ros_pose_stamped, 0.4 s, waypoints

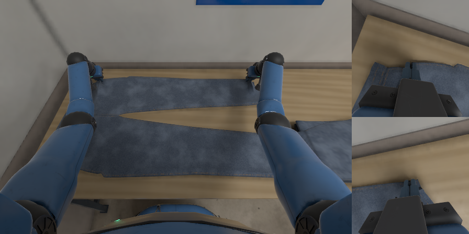R 794 -405 832, 51 0 -86, -1 -100 -1, 6. L 793 421 832, 50 5 -86, 11 -99 0, 5. Base. Head 0 55. Camera 105 0 1445, 57 0 -82, 0 -100 0
right_pose: {position: {x: 0.7942, y: -0.4054, z: 0.8323}, orientation: {x: -0.964, y: 0.003, z: -0.264, w: 0.002}}
right_gripper: {position: 0.0059}
left_pose: {position: {x: 0.7929, y: 0.4208, z: 0.8320}, orientation: {x: -0.964, y: -0.053, z: -0.261, w: 0.013}}
left_gripper: {position: 0.0047}
base: {forward: 0.0000, left: 0.0000, turn_left: 0.000}
head: {pan: 0.000, tilt: 0.958}

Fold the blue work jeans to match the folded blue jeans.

right_pose: {position: {x: 0.7617, y: -0.4074, z: 0.8673}, orientation: {x: -0.960, y: 0.006, z: -0.279, w: -0.001}}
right_gripper: {position: 0.0000}
left_pose: {position: {x: 0.7668, y: 0.4241, z: 0.8736}, orientation: {x: -0.959, y: -0.036, z: -0.282, w: 0.013}}
left_gripper: {position: 0.0000}
base: {forward: 0.0001, left: 0.0000, turn_left: 0.000}
head: {pan: 0.002, tilt: 0.959}
